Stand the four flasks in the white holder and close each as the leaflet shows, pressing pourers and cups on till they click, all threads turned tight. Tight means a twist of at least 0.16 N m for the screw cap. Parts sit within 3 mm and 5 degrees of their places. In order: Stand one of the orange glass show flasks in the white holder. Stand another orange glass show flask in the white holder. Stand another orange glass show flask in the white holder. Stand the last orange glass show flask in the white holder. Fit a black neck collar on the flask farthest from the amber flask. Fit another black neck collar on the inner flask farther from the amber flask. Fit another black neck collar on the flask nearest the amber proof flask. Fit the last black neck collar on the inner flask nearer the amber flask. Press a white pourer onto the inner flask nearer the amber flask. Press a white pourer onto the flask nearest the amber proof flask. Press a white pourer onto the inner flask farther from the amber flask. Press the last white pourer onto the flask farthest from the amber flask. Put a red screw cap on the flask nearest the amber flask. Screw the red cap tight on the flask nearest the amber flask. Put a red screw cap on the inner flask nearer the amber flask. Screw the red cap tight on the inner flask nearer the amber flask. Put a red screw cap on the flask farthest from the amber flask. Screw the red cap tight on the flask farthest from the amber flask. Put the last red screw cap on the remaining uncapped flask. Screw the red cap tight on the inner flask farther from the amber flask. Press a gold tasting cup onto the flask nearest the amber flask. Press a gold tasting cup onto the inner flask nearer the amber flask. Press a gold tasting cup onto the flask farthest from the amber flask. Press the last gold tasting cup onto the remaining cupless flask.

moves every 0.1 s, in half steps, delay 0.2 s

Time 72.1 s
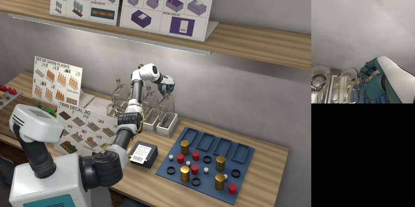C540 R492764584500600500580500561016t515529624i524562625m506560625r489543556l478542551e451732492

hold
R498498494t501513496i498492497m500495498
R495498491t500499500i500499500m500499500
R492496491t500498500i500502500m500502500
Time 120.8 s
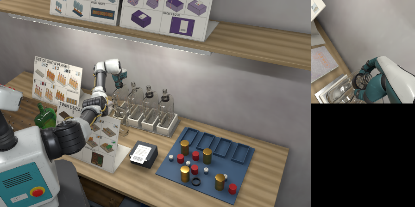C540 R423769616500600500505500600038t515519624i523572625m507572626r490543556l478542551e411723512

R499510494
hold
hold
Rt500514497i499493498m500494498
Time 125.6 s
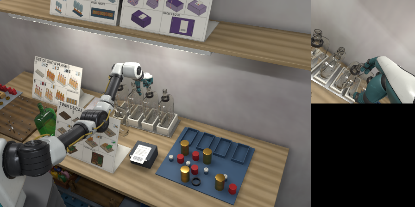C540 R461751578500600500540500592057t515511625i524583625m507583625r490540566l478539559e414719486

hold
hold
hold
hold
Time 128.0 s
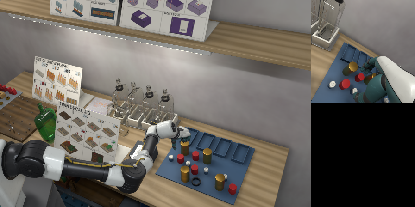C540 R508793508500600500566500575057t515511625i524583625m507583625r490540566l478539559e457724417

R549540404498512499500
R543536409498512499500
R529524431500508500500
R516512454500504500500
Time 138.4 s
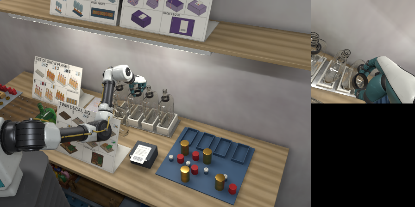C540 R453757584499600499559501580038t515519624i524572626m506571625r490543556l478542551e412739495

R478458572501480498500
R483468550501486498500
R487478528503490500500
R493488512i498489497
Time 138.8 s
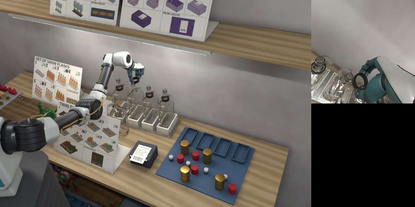C540 R450749602499600499547501588038t515519624i524572626m506571625r490543556l478542551e403721512

R496492505
R496494499501500498500
hold
hold
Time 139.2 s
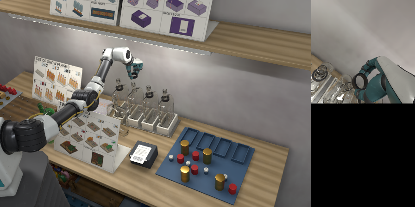C540 R448746607499600500543501590038t515518624i523572625m506571625r490543556l478542551e401713515

hold
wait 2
R498496493
hold
R498496493
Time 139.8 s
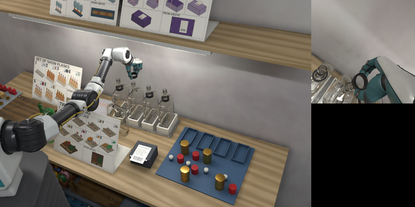C540 R448746607500600500543500590038t515518624i523572625m506571625r490543556l478542551e401714515

hold
hold
hold
R488516493
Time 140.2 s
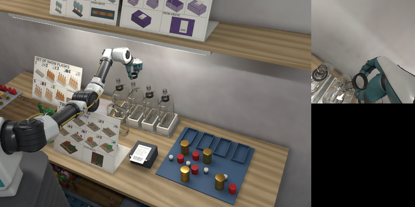C540 R448746606500600500543500590038t515518624i523572625m506571625r490543556l478542551e401715515

R482536491
R483558492
R493560497
R495560496
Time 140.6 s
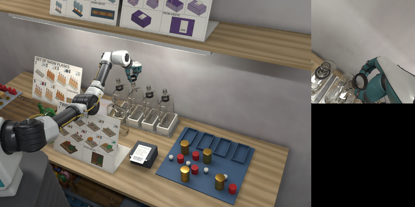C540 R446751605500600500543500590038t515518624i523572625m506571625r490543556l478542551e401718514

R495552496
R495546496
R498540496
R498534496
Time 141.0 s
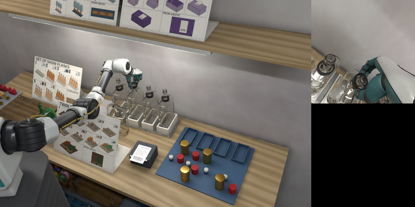C540 R446763605500600500543500590038t515518624i523572625m506571625r490543556l478542551e400723512

R498528496
R497524498
R498518496
R497508498
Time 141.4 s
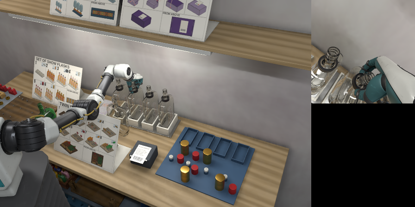C540 R446771605500600500543500590038t515518624i523572625m506571625r490543556l478542551e399725512

hold
hold
Rt501514498i499493499m500494498
Rt500505500i500497500m500498500
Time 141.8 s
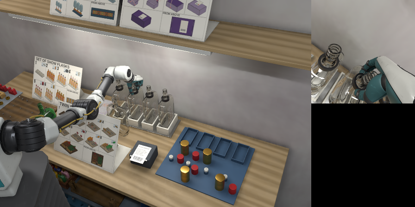C540 R446773606500600500543500590038t515518624i523572625m506571625r490543556l478542551e399724512

Rt500499500i500501500m500501500
Rt500497500i500503500m500503500
Rt500495500i500505500m500505500
R497498495t500492500i500510500m500512500r500498504l500498503
Rt500495500i500508500m500512500r500499503l500499503
Rm500511500r500498507l501498506
Rt500501500m500502500r500500504l501499502
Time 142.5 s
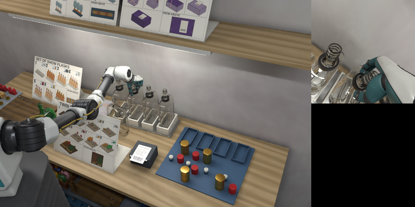C540 R446774605500600500543500590054t515511625i523580625m506580625r490542558l478541552e399725512

Rm500498500r500500504l501498503
Rr500500502l501499503
Rr500500502
Rr500500502l500500502
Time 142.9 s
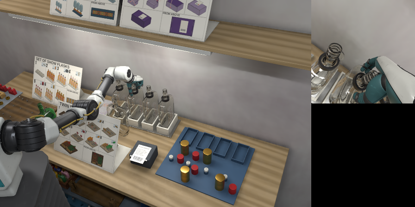C540 R446774605500600500543500590058t515511625i523583625m506585625r490541563l479539556e399725512

hold
Rr500499501
hold
R498486496t500504500i500495500m500495500
R498468496
R497448498t500504500i500495500m500495500
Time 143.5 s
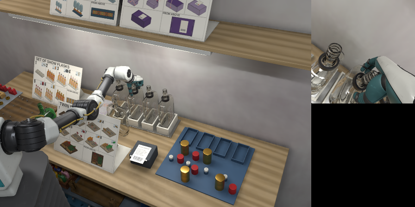C540 R446774605500600500543500590057t515511625i523583625m506583625r490540566l479539559e399725512

R495430496t500504500i500495500m500495500
R501416493t500504500
R506406487500502500500i500499500m500498500
R525418466500506500500t501509499i500496500m500496499r500500498l500501499
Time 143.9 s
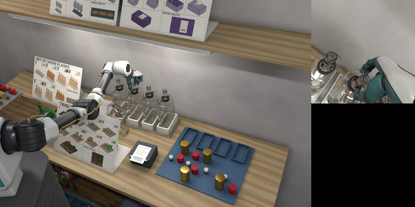C540 R446763605500600500543500590045t515516625i523576625m506576625r490540566l479539559e400724512

R550450438500512500500t500503500i500498500m500498500r499500500l500501500
R570484415499516502500t500499500i501500500m500501500r500500501l500500501
R574504408499520502500
R572514409500520500500i500502500
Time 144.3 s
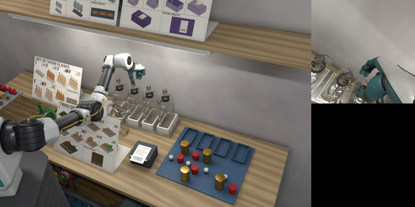C540 R453751597500600500548500588036t515522624i523573625m506573625r490540565l478539559e405725509

R570524410500520500500t500499500
R567532410500522500500
R563540415500522500500
R563546415500522500500
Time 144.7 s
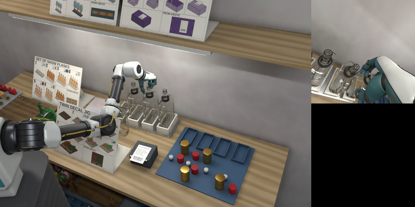C540 R468755580500600500560500580041t515519624i523575625m506575625r490540566l478539560e419733494

R560550415500522500500
R559554414500524500500
R556556417500524500500m500499500
R556558417500524500500
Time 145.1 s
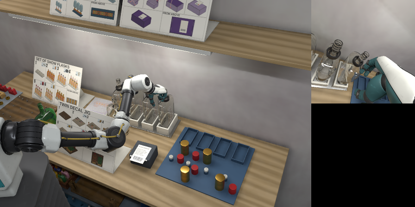C540 R481765563500600501572500570041t515519624i523575625m506575625r490540566l478539560e431736475

R553558417500524500500
R552558416498524499500
R550558415498524499500
R550560412500524500500
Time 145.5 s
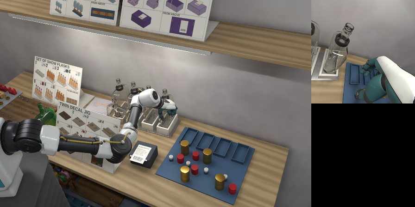C540 R493777547500600501582500557041t515519624i523575625m506575625r490540566l478539560e439733459

R549560414500524500500
R547558412500524500500
R543556411499524502500
R543554409499524502500
